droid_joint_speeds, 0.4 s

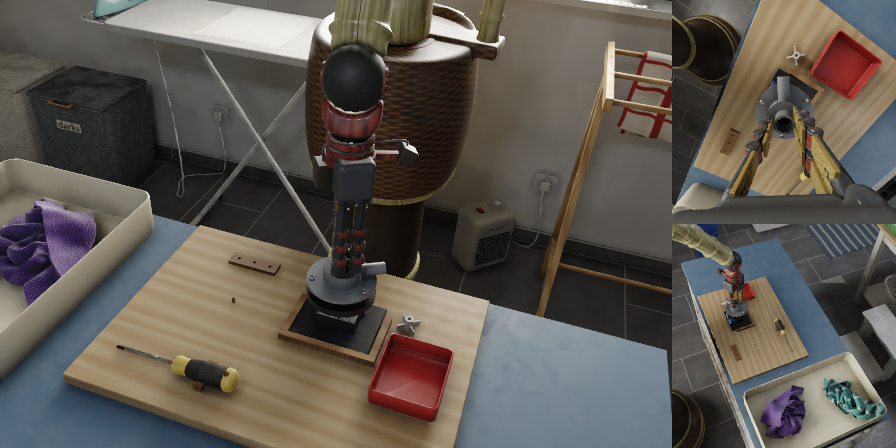R joints -16 25 38 81 0 36 67, 604 166 162, 0 0 -100, 78 62 0, 30. Torso joints 414. Camera 1292 459 759, -74 -33 -59, -44 90 4

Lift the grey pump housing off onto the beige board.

[0.02, -0.04, -0.03, 0.01, 0.00, 0.06, -0.02, 1.00, 0.000]
